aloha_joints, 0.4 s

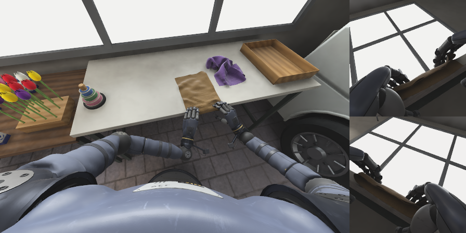R joints 11 48 -47 79 25 52 20, 521 -209 -25, 70 64 -33, 24 22 94, 61, tips 15 9 124, 21 85 125, 4 85 126, -12 85 122, -28 87 109. L joints 37 6 -104 79 -73 -89 114, 486 -90 -24, 93 -16 -33, -32 6 -95, 61, tips 15 -9 124, 21 -85 126, 4 -85 125, -13 -85 121, -28 -87 109. Torso joints 619. Base. Head 3 58. Camera 118 4 536, 53 3 -85, 6 -100 0
[0.645, 0.111, -1.812, 1.378, -1.266, -1.549, 1.986, 0.63, 0.015, -0.009, 0.124, 0.021, -0.085, 0.126, 0.004, -0.085, 0.125, -0.013, -0.085, 0.121, -0.028, -0.087, 0.109, 0.197, 0.830, -0.825, 1.378, 0.437, 0.913, 0.356, 0.64, 0.015, 0.009, 0.124, 0.021, 0.085, 0.125, 0.004, 0.085, 0.126, -0.012, 0.085, 0.122, -0.028, 0.087, 0.109, 0.619, 0.000, 0.000, 0.000, 0.058, 1.013]

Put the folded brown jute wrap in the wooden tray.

[0.646, 0.112, -1.812, 1.379, -1.265, -1.548, 1.986, 0.54, 0.015, -0.014, 0.124, 0.021, -0.080, 0.126, 0.004, -0.080, 0.125, -0.013, -0.081, 0.121, -0.028, -0.082, 0.109, 0.197, 0.830, -0.825, 1.378, 0.437, 0.910, 0.357, 0.53, 0.015, 0.014, 0.124, 0.021, 0.079, 0.125, 0.004, 0.080, 0.125, -0.012, 0.080, 0.122, -0.028, 0.081, 0.109, 0.619, 0.000, 0.000, 0.000, 0.058, 1.013]
